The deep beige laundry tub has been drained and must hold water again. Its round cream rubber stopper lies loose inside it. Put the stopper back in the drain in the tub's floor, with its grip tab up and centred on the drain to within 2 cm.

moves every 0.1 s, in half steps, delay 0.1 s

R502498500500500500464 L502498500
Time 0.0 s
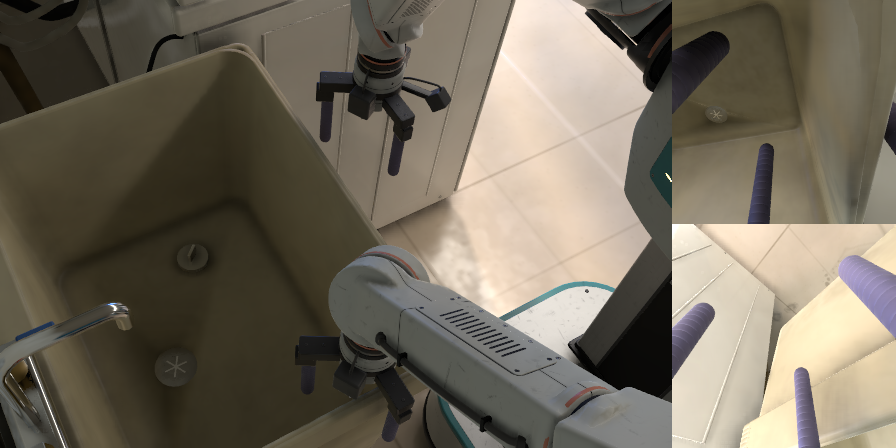C556 R527730445500600500549500413116e543586391 L523736349500600500549500413116e580625285

R500492504
R495484514
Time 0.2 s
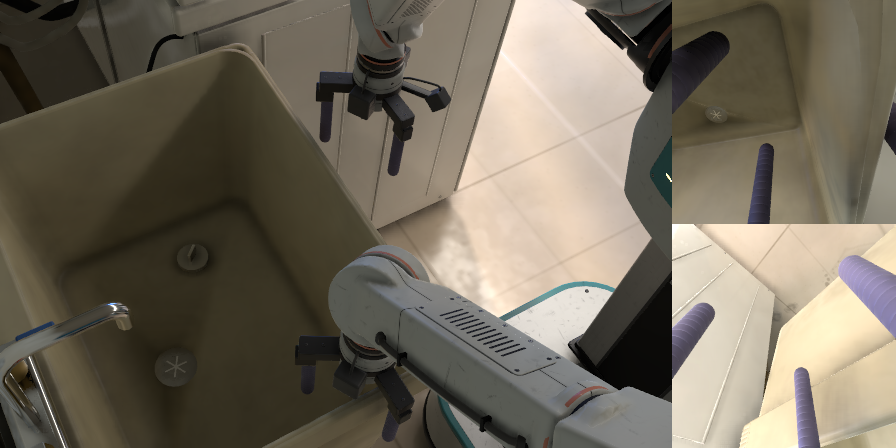C556 R527730445500600500549500413111e543586391 L523736349500600500549500413116e580625285

R488466529 L502498498
R478448544
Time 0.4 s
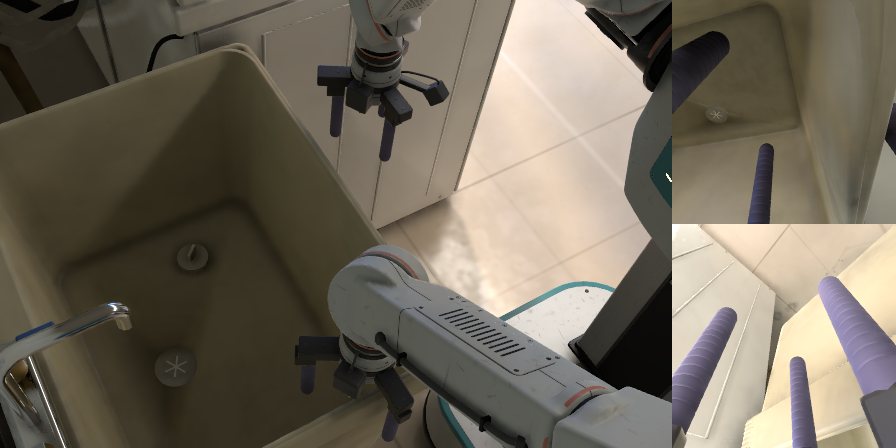C556 R526728447500600500550500413080e544585392 L523736349500600500549500413116e580625285

R470436554
R465428561
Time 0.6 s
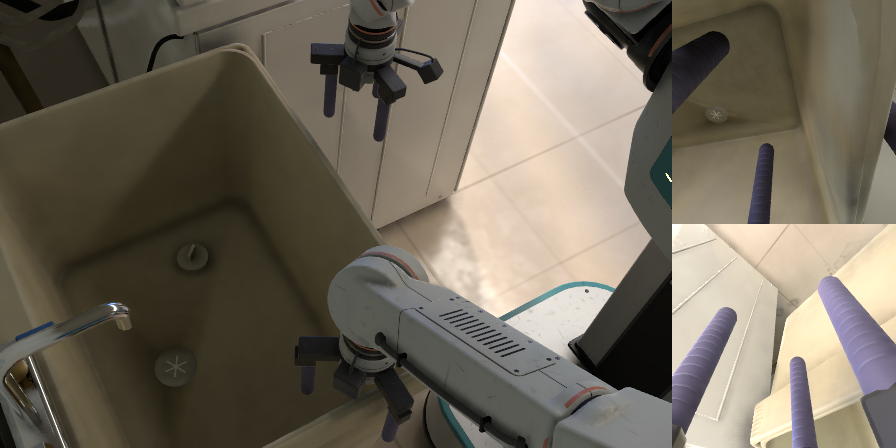C556 R523722452500600500549500413080e545583394 L523736349500600500549500413116e580625285

R450430552
R431436531
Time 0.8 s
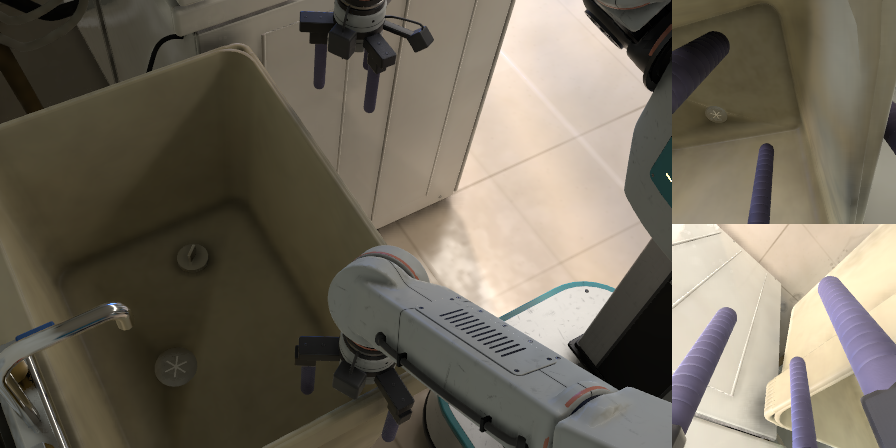C556 R519714459500600500549500413080e546581396 L523736349500600500549500413116e580625285

R418454502e493514485
R412476471e490524475
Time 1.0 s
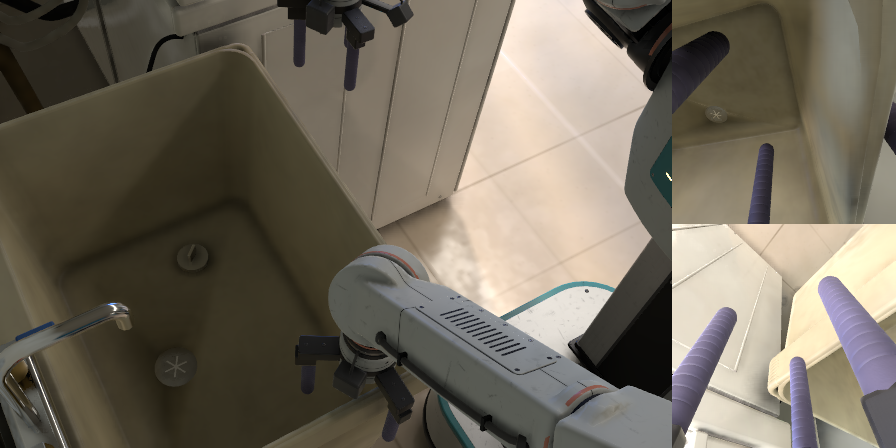C556 R510707462500600500549500413080e546581396 L523736349500600500549500413116e580625285

R410492451e485534467
R410496445
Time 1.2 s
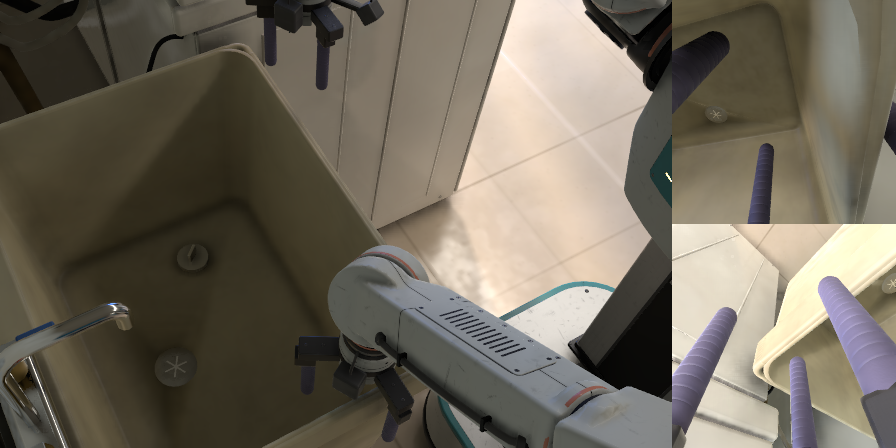C556 R500706457501600500549500413080e545583393 L523736349500600500549500413116e580625285

R410502445
R412510445
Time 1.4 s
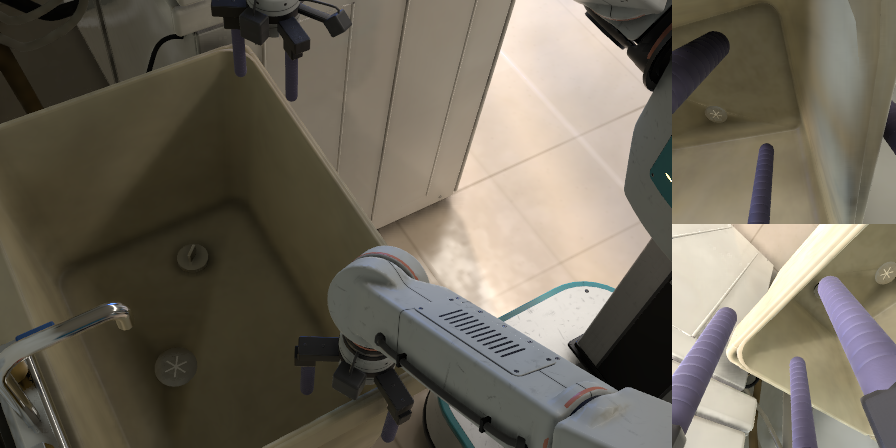C556 R490706451501600501549500413080e544587390 L523736349500600500549500413116e580625285

R422532450e467546489
R435558459
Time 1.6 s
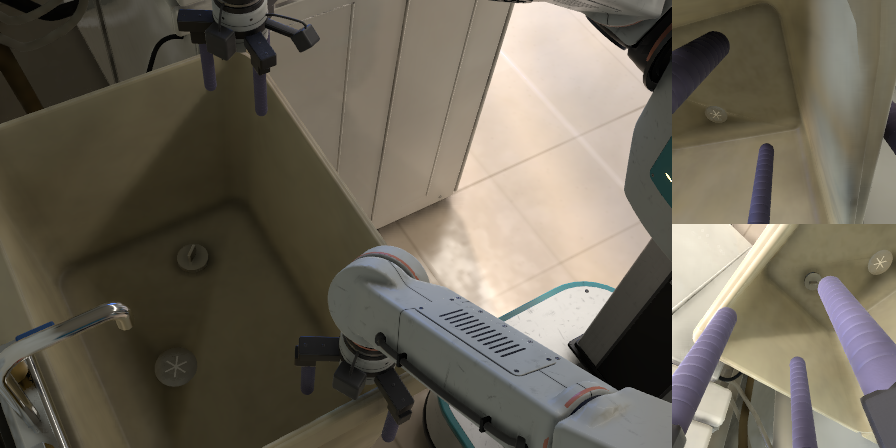C556 R480708445501600501549500413080e541592387 L523736349500600500549500413116e580625285

R452580470
R468594479
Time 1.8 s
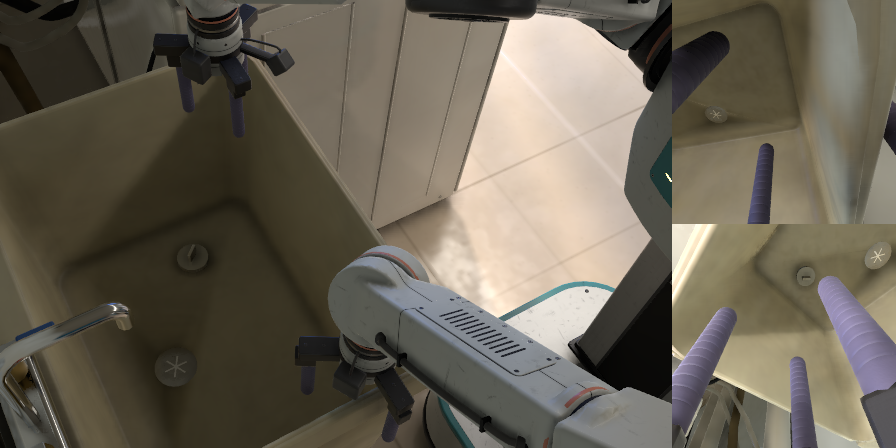C556 R473715441501600500549500413080e537597386 L523736349500600500549500413116e580625285

R477600486
R481602486e459566509
